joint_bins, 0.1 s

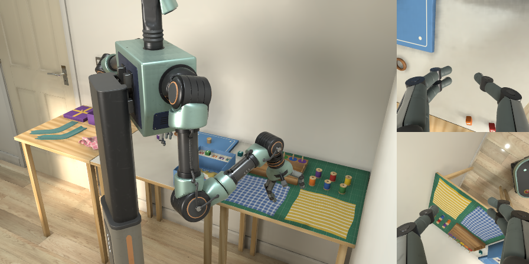R joints -11 12 128 10 -90 -153, 434 -268 1049, 42 0 -91, -85 34 -40, 92, tips 0 -55 146, 12 54 147, -12 54 147. L joints -43 66 99 46 -46 65, 271 549 909, 13 14 -98, -68 -71 -19, 41, tips 0 30 145, 12 -28 146, -12 -28 146. Torso joints 916. Base. Camera -313 -1114 1819, 38 81 -44, 91 -42 0

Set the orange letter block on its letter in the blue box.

128 128 128 128 128 128 186 128 128 128 128 128 128 128 128 128 117 134 121 134 143 129 83 128 128 128 128 128 128 128 128 128 128 128 128 128
